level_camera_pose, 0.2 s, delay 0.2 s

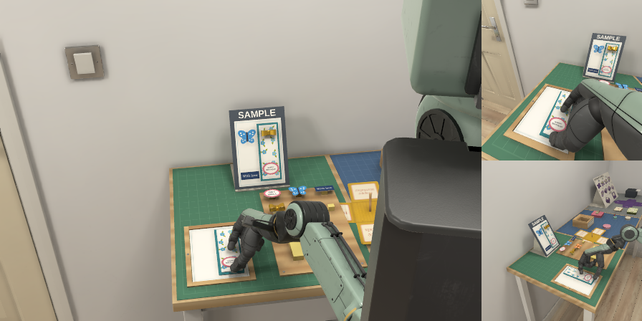R -35 862 924, -50 87 -5, -12 -1 99, 31, tips 19 21 148, 20 91 150, 8 52 88, -13 48 79. Camera 891, -1 55 84, 100 2 0
R491715481450587495488499599031t500500500i500500500m500500500r500500500

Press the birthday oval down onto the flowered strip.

R490714488450586498490496599030t500501500m500500501
